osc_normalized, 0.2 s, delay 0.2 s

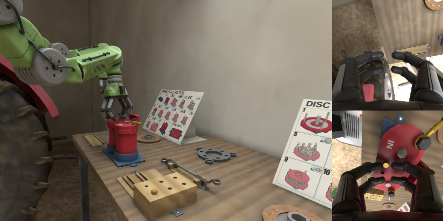R 464 34 955, 4 -13 -99, 95 30 0, 15, tips 19 -16 130, 18 15 130, -18 14 130, -18 -14 130. L 529 458 1032, 0 0 -100, -24 -97 0, 15, tips 19 15 131, 18 -16 131, -18 -15 131, -18 16 131. Base. Camera 195 -734 1109, 54 83 -14, 84 -54 2

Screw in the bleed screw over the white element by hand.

[0.035, 0.038, 0.003, -0.002, 0.004, 0.692, 0.79, 0.000, 0.000, 0.000, 0.000, 0.000, 0.000, 0.000, 0.000, 0.000, 0.000, 0.000, 0.000, 0.000, 0.000, 0.000, 0.000, 0.000, 0.000, 0.76, 0.000, 0.000, 0.000, 0.000, 0.000, 0.000, 0.000, 0.000, 0.000, 0.000, 0.000, 0.000, 0.000, 0.000, 0.000]
